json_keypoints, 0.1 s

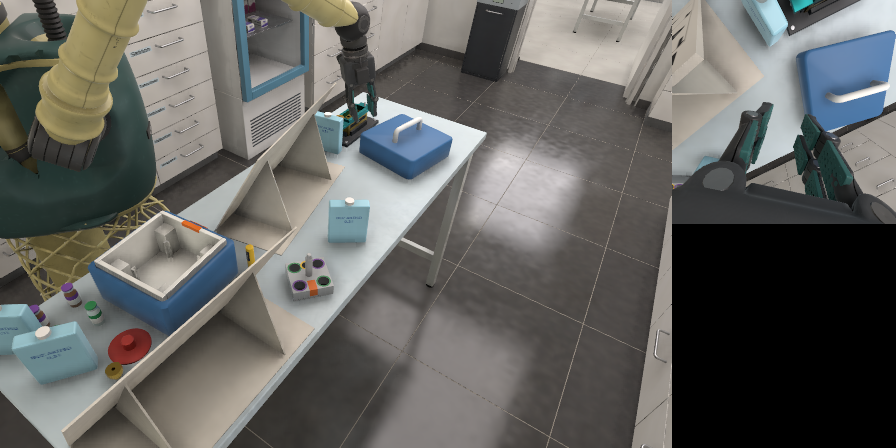R 793 -141 1030, 19 -3 -98, 98 5 19, 40. Base. Camera 480 -1199 1589, 18 73 -67, 98 -20 4
{"arm": {"points": [769.9, -137.2, 1148.2, 763.5, -142.2, 1024.8, 822.0, -139.0, 1036.1]}, "base": [0.0, 0.0, 0.000]}

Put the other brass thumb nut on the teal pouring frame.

{"arm": {"points": [754.3, -179.6, 1151.0, 753.0, -189.6, 1027.8, 809.8, -176.9, 1040.6]}}
